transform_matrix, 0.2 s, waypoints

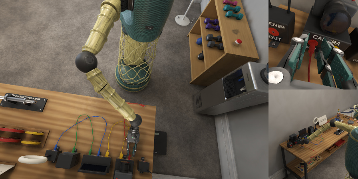R 1049 -173 80, 87 -17 -46, -19 -98 0, 28. Base. Camera 963 -250 1055, -36 13 -92, 8 99 11
matrix: 0.450 -0.189 0.873 1.049 -0.090 -0.982 -0.166 -0.173 0.889 -0.004 -0.459 0.080; gripper: 0.028
base: 0.000 0.000 0.000

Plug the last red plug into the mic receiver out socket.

matrix: 0.515 -0.086 0.853 1.018 -0.046 -0.996 -0.073 -0.166 0.856 -0.001 -0.517 0.100
